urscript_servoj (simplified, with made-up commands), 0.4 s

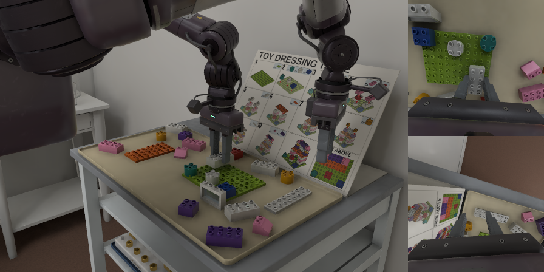R joints 107 23 -127 68 -67 26 24, 606 -214 110, 0 0 -100, -93 -36 0, 42. L joints 98 7 -119 75 -65 14 -22, 529 25 44, 0 0 -100, 3 100 0, 31. Torso joints 685. Base. Camera -60 -610 422, 60 72 -35, 77 -64 0
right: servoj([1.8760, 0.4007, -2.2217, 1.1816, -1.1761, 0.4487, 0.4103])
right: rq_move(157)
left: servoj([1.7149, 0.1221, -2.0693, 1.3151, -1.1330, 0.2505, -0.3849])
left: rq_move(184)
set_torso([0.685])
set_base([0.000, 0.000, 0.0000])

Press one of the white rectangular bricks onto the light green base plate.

right: servoj([1.8738, 0.4002, -2.2219, 1.1810, -1.1744, 0.4475, 0.4108])
left: servoj([1.7103, 0.1132, -2.0942, 1.3091, -1.1066, 0.2550, -0.3777])
left: rq_move(254)
set_torso([0.686])
set_base([0.000, 0.000, 0.0002])
